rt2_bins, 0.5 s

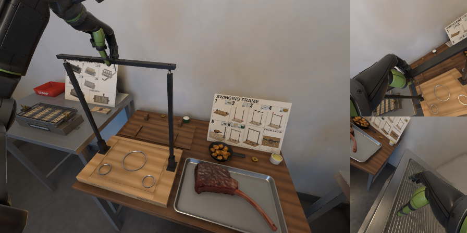R 181 -579 1031, 0 0 -100, 100 -9 0, 96, tips 15 -12 123, 21 106 124, 4 106 125, -13 107 122, -28 104 102. L 526 359 1297, 7 -2 -100, -100 -4 -7, 17, tips 15 -34 126, 22 -66 128, 4 -66 128, -10 -41 66, -21 -39 60. Base. Head 16 37. Camera 104 23 1441, 77 21 -60, 27 -96 0

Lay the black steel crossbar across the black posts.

0 128 128 128 128 128 128 0 128 128 128 128 128 128 128 128 128 128 128 128 128 128 128 128 129 117 128 128 128 250 128 128 128 128 128 128 128 128 128 128 128 128 128 128 128 128 128 128 128 128
